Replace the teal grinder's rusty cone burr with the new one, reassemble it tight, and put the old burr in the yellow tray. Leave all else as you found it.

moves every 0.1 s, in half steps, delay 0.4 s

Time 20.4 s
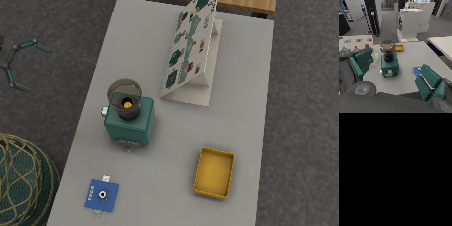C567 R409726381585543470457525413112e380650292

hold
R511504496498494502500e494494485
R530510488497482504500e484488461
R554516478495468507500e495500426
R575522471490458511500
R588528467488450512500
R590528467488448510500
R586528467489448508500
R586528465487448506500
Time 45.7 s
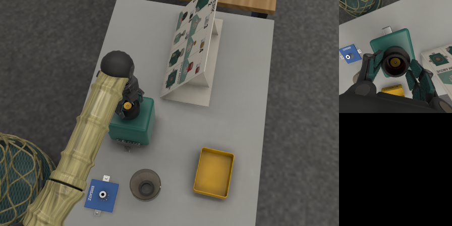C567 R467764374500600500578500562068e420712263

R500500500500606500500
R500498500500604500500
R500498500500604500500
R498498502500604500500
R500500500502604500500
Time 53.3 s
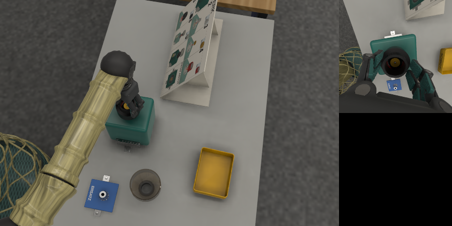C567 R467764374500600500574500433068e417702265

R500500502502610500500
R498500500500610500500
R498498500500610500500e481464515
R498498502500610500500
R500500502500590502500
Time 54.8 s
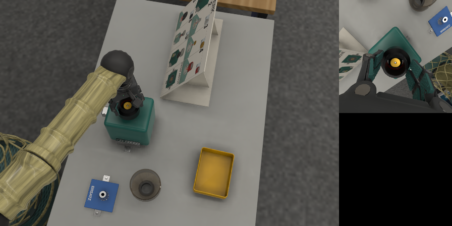C567 R467764374500600500407500462068e408682272

R500500500500478500490
R500500500500436500500
R500500500500404500500
R500500500500390500500
R500500500500390500500
R500500500500390498500
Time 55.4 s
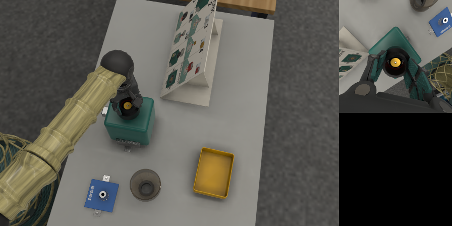C567 R467764374500600500410500457055e408683272

R500500500500390498500
R500500500500392500500
R500500500500394500500
R502500500500394498500e516540488
R502500500500396498500
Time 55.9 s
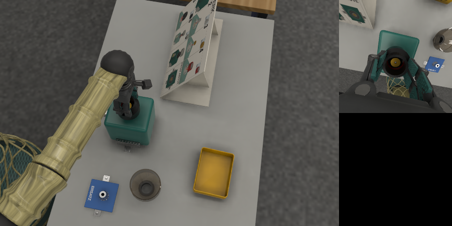C567 R467764374500600500484500401055e413693268

R502500500500396498500
R502500500500396498500
R502500500500394498500
R502500500500396498500
R502500500500394498500
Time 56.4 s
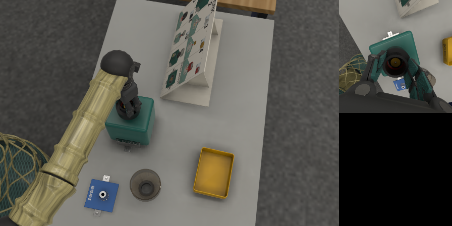C567 R467764374500600500574500433055e417703265

R502500500500396498500e511532496
R502500500500396498500
R500500500500394498500
R500500500502394498500
R500500500502396498500
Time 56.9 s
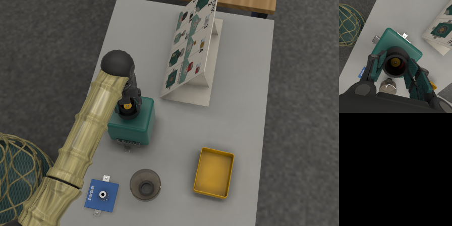C567 R467764374499600500597501524055e420710264

R500500500502396498500
R500500500502394498500e508528499
R500500500500394498500
R500502502500396500500
R500498502498418500500
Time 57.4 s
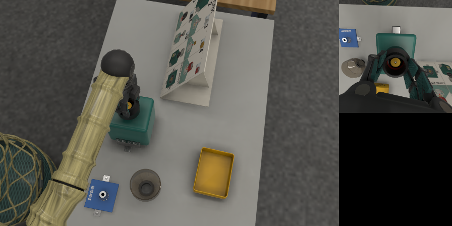C567 R467764374499600499534501594055e422716263

R500494502500460500500
R498492500500490500500
R498494500
hold
hold
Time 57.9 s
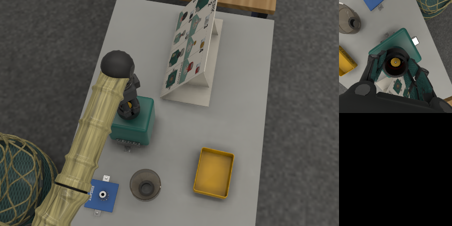C567 R467764374500600500446500584055e423722263

hold
R500476500
R498454500
R485444490500506500500
R469450475500512500500
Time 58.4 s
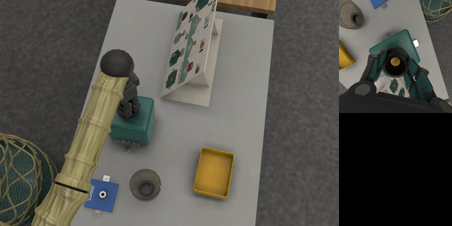C567 R467763374500600500443500582055e423721263

R449466452500520500500e481484442
R431484437500524500500e477494424
R420496429500526502500
R418498429500526502500
R420502429500526502500
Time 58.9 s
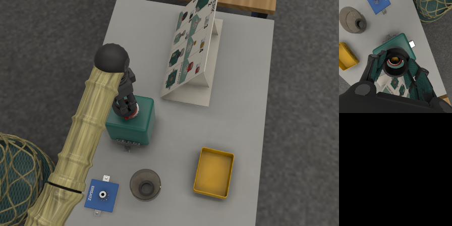C567 R464752371500600500446500584055e421716261

R420510429499526504500
R425530434499526504500
R432550441500526502500
R445572451500526502500e477534442
R455588461500526502500e483542453
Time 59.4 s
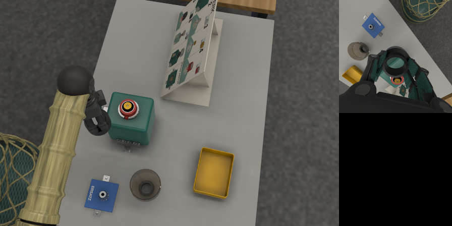C567 R443751354502600500468500595055e413714239

R468600473499528504500e491546466
R477602480500528502500e494546471
R484604487500526500500e499544482
R489604490500524500500e502544488
R493602495500524500500e505548493
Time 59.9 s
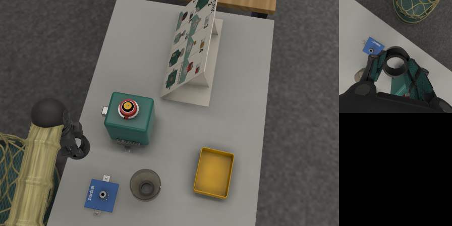C567 R427766339501600500491500600055e405720221

R496596497500522500500e507552495
R498576500500514500500e506540499
R498552500
R498528500
R500514500
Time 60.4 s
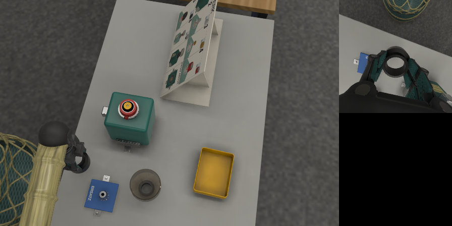C567 R423794335500600500516500599055e405732217

hold
hold
R500500500
hold
hold
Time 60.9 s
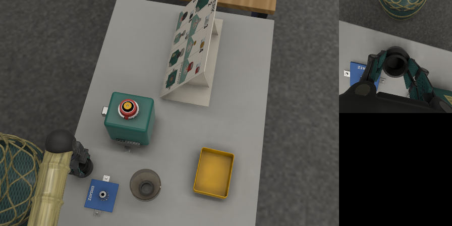C567 R422807335500600500522500598055e406738217

hold
R500500500500500500521
hold
hold
hold
hold
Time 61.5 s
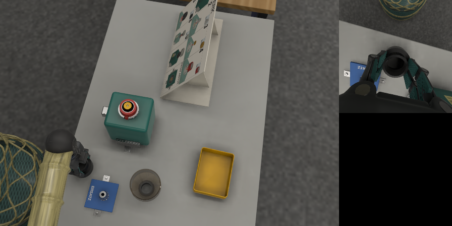C567 R423807335500600500522500598055e406738217

hold
R500476502
R500450502500502500500
R502420502500516500500
R503404505500532500497e492452499
R509394509500542500500e495446507
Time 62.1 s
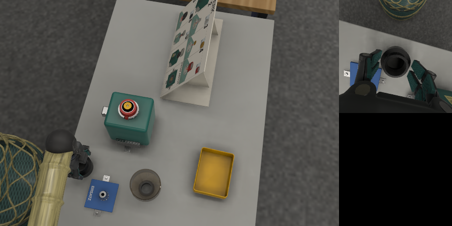C567 R422806335500600500522500598076e406738217

R514394514500544500500e498444516
R523396522500544500500
R534404531500542502500
R548418544500544502500
R560434556500544500500
